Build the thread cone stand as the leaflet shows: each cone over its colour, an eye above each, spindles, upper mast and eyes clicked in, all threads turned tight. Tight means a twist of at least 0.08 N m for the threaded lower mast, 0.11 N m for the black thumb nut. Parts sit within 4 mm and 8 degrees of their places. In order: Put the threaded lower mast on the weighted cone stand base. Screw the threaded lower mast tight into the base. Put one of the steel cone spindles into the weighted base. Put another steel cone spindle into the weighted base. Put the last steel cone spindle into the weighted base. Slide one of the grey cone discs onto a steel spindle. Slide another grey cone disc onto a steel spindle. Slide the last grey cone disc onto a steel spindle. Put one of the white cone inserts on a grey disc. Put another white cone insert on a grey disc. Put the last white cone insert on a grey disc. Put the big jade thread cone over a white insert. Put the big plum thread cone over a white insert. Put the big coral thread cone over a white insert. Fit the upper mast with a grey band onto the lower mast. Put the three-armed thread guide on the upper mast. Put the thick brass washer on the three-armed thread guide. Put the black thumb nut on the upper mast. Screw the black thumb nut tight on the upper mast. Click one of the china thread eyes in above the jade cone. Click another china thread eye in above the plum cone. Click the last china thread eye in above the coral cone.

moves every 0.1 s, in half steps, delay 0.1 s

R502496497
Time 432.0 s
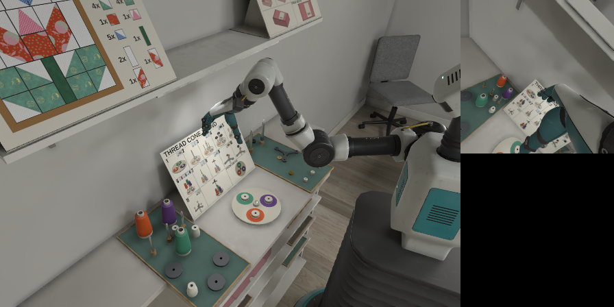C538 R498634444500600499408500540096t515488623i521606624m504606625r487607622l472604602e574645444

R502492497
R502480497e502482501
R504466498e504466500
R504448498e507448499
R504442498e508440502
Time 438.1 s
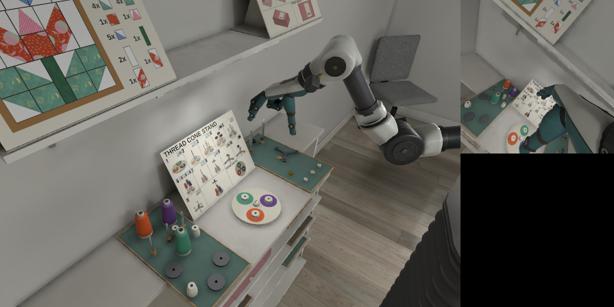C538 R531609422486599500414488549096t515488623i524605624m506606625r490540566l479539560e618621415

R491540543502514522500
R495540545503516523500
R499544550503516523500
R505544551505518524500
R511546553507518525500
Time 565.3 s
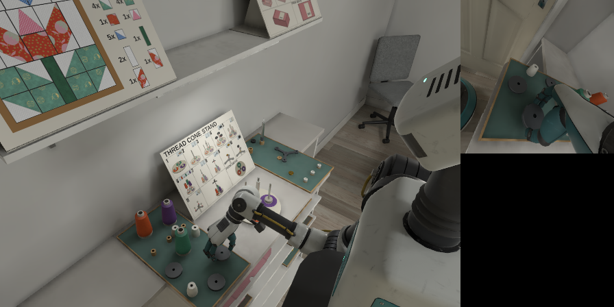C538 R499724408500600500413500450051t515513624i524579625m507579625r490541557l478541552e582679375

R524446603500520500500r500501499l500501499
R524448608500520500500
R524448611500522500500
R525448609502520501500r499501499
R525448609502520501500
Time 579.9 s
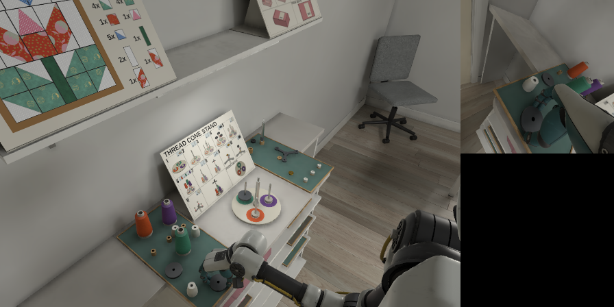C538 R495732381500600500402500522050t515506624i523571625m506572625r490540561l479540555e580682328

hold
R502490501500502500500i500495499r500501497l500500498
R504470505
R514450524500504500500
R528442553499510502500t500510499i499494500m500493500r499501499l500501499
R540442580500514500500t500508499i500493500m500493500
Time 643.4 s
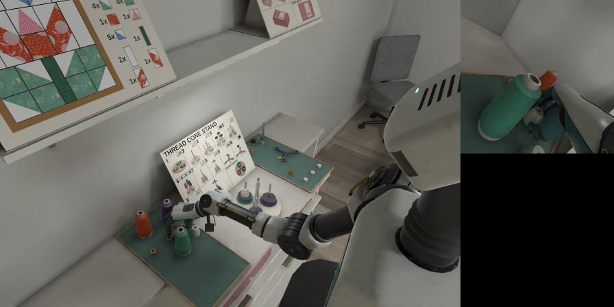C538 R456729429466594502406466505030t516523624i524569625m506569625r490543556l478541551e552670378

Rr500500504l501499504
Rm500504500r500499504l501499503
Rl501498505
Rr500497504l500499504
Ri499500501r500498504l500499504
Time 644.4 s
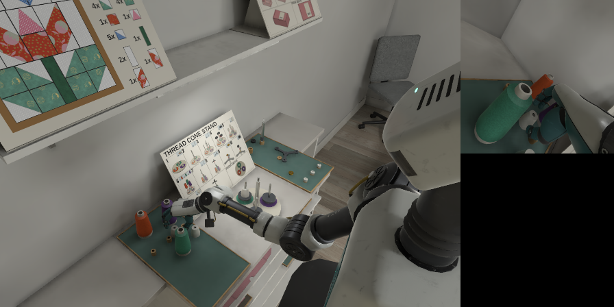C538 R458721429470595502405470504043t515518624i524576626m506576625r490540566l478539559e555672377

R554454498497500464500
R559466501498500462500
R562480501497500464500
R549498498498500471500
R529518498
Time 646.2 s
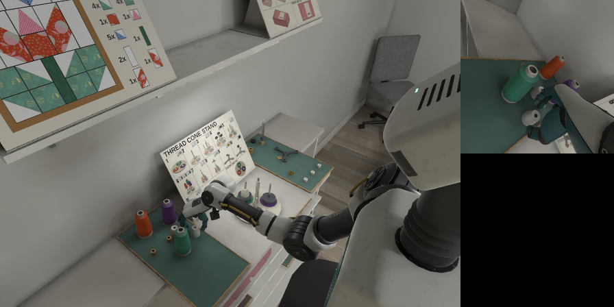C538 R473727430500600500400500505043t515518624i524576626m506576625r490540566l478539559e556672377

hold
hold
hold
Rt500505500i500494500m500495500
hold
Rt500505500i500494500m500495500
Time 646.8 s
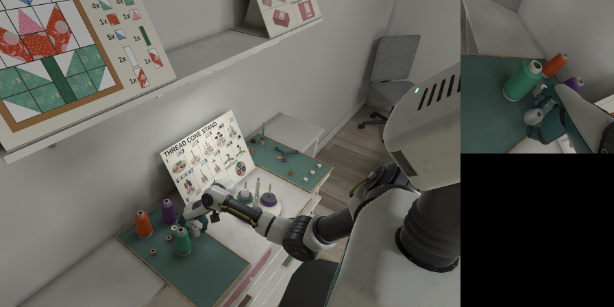C538 R473729430500600500400500505038t515520624i524573626m506574625r490540566l478539559e556672377

Rt500504500i500494500m500495500
Rt499504500i500494500m500495500
Rt499504500i500494500m500495500
Rt500505500i500494500m500495500
Rt500499500i500499500m500495500
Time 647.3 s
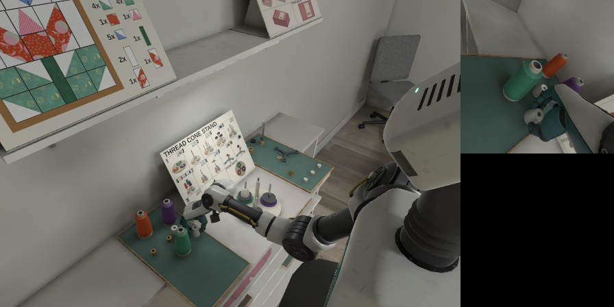C538 R473729430500600500400500505025t515525625i524565626m506566625r490540566l478539559e556672377

Rt500504499i500497499m500499499
Rt501509498i499496499m500498499r500501498l501501499
Rt501511498i499496499r500500497l501501497
Rt501508498r500500497
Rr500500497l500500498
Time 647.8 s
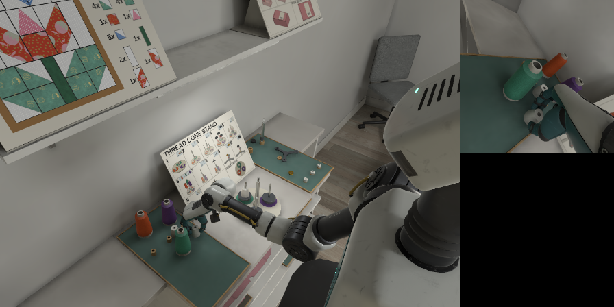C538 R473729430500600500400500505024t515526624i524564626m506566625r490540564l479540557e556672377

Rm500497499r500500497l500500498
Rr500500497l500500498
Rl500501498
Rr500501498l500501498
R501494498
R503478499r500501498l500501499
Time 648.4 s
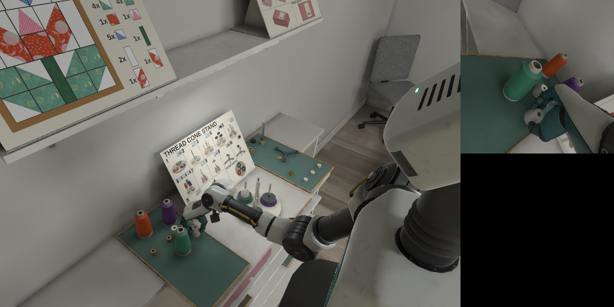C538 R473729430500600500400500505024t515526624i524564626m507566625r490541559l478541553e556672377

R507458504i500495498
R523444520500504500500t501508498r499501499l500500499
R540442539500506500500r499501499l500500499
R556444555500508500500t501509498i499495499m500496498
R565444564500508500500r500501499
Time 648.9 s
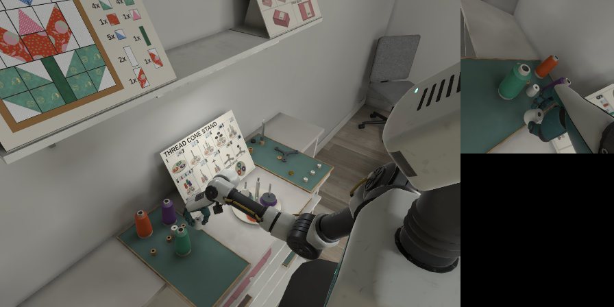C538 R479719435500600501400500507023t515526624i524564625m507566625r490542557l478541552e563672383

R568448566498508499500r500501499
R567450568498510499500l500500499
R567448568500510500500
R568450566500510500500
R564452562500508500500
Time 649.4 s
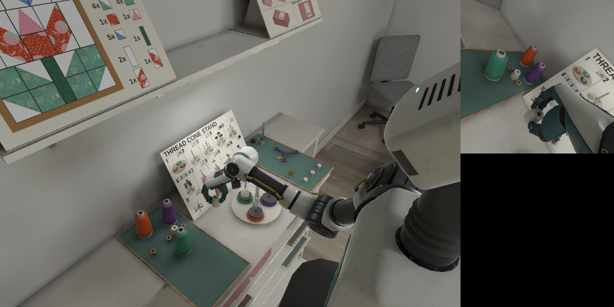C538 R495707452500600500401500515023t515526624i524564626m507565625r490543556l478541551e578665397

R559454559500508500500
R550460549500506500500
R542468540500504500500
R524480523
R509490508500502500500
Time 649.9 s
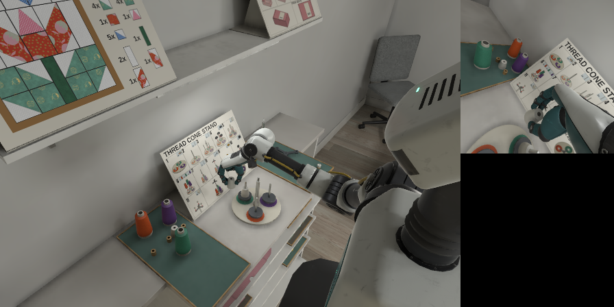C538 R508698465500600500402500520023t515526624i524564626m507565625r490543556l478541551e588657406

hold
R499496497
hold
B500504495
B501517481
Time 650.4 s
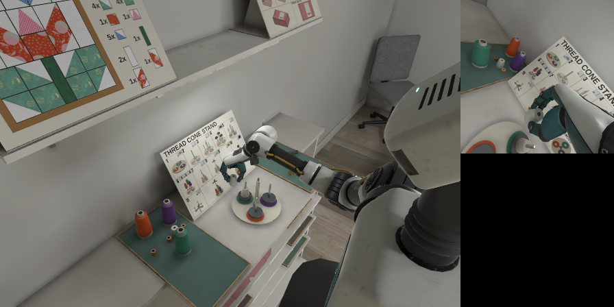C538 R508698466500600500402500521023t515526624i524564626m507565625r490543556l478541551e588657406

B502532463
B503543450
B503545449
B502537458
B500520477
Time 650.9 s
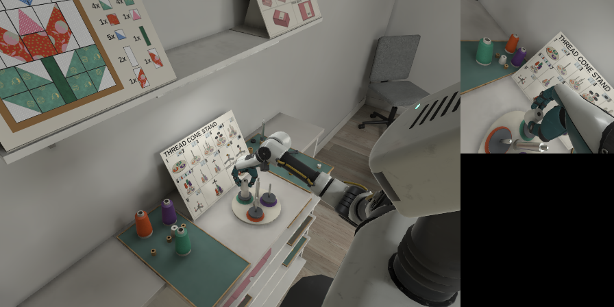C538 R521697455500600500406500535023t515526624i524564626m507565625r490543556l478541551e593657385

hold
hold
hold
hold
hold
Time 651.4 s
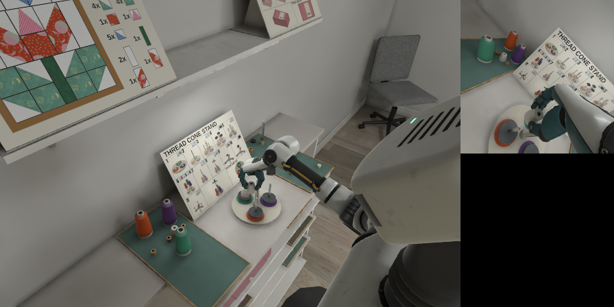C538 R525699457500600499407500537023t515526624i524564626m507565625r490543556l478541551e593656384

hold
hold
hold
hold
hold
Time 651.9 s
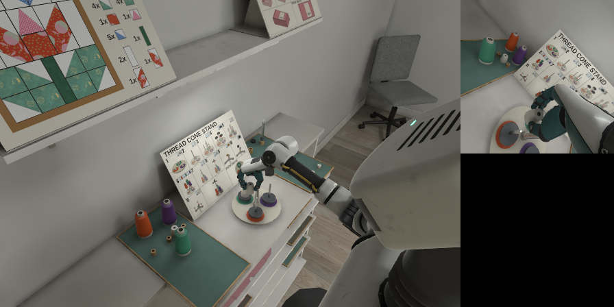C538 R524698455500600500407500537023t515526624i524564626m507565625r490543556l478541551e593656383

R501476498
R506456501
R523440513500506500500
R540442527500512500500
R562456545500516500500
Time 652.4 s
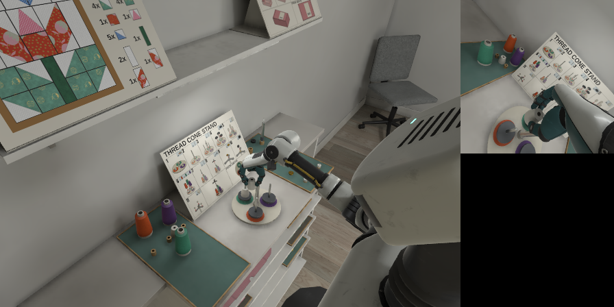C538 R527690457500600500408500539023t515526624i524564626m507565625r490543556l478541551e598651387

R574482556500518500500
R577510555500518500500
R566530547500516500500
R546546533502512501500
R526552519502508501500
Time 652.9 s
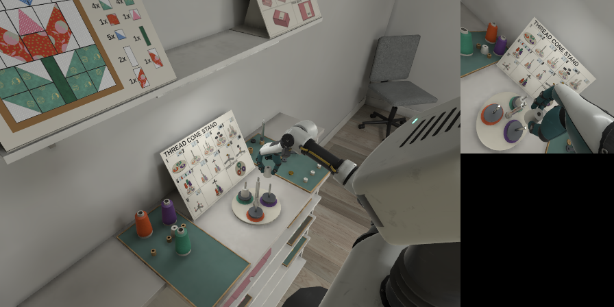C538 R543691470500600499415500552023t515526624i524564626m507565625r490543556l478541551e604645389

R510550506
R504538500501502498500
R501520498
hold
hold
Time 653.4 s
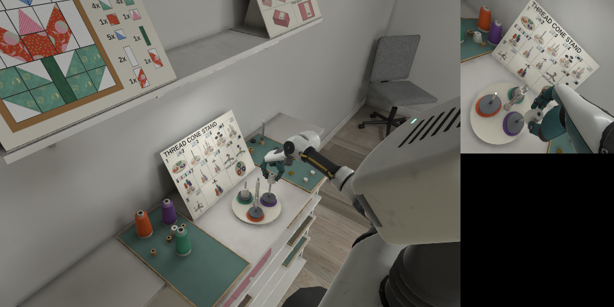C538 R546701472500600500416500554023t515526624i524564626m507565625r490543556l478541551e601648388

hold
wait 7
R496502495t502508499i499494498r500500499
R494508494
R494512494
R498510496
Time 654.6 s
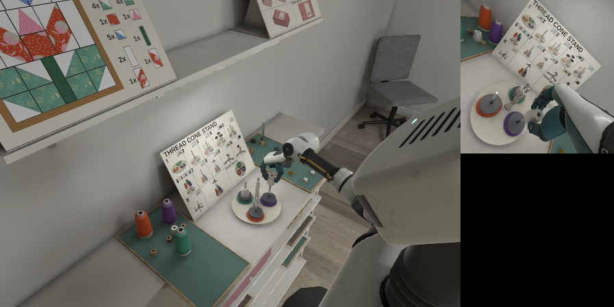C538 R545702472500600500416500554023t516526625i524563625m507565625r490543556l478541551e600649387

R499508497
R499506497
R499506497
R499506497t501510498m500498500
hold
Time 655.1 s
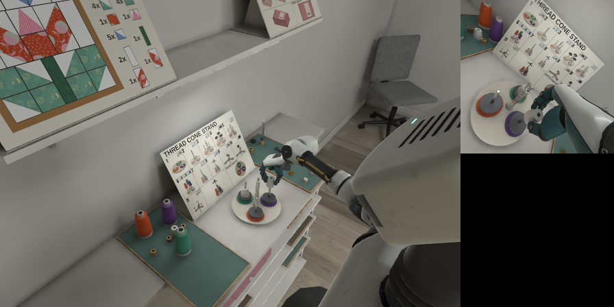C538 R545705472500600500416500554023t516526625i524563625m507565625r490543556l478541551e599650387

hold
hold
R500510496
R500526496
R500544496
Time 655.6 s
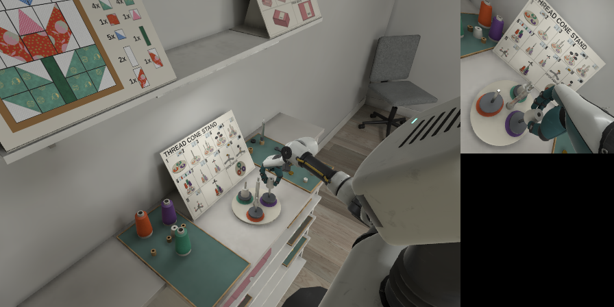C538 R545708472500600500416500554023t515526625i524563625m507565625r490543556l478541551e598651387

R499550497
R498552496
R499544497
R499530497
R499520497
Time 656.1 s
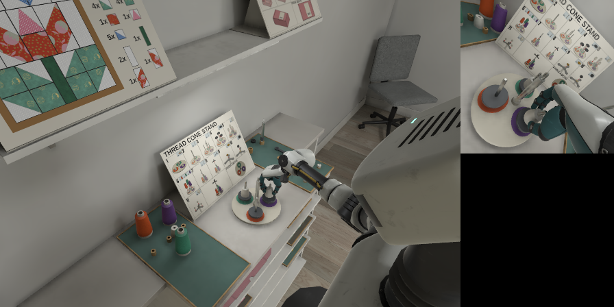C538 R545720472500600500416500554023t515526625i524564625m507565625r490543556l478541551e591655386

R500510496
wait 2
Rt500507499i499496499
Rt500502500i500499500m500499500
Rt500499500i500501500m500501500
R499496497t500497500i500503500m500503500
Rt500495500i500505500m500505500
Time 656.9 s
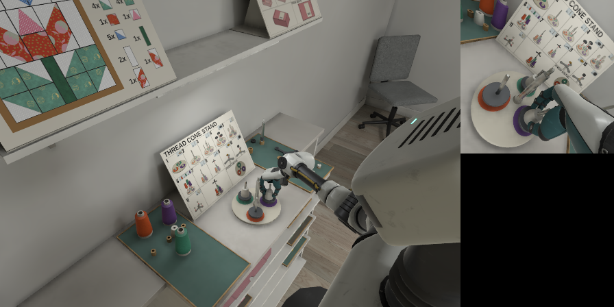C538 R545722472500600500416500554027t515524625i524565626m507567625r490543556l478541551e590655386

Rt500494500i500509500m500507500r500500503l501499504
Rt500497500i500506500m500505500r500499504l500499503
R499494497r500498507l501498505
Rt500501500i499500500r500499504l500499503
Rr500501503
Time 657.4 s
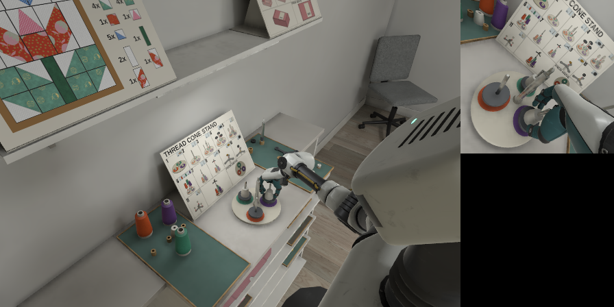C538 R545722472500600500416500554038t515520625i524573626m507573626r490541562l478539556e590655386

Rr500500502l501500502
Rr500500502l501500502
R499490497
R499470497r500499501l500500502
R502446497t500497500i500504500m500503500r500499501
R502418497r500499501
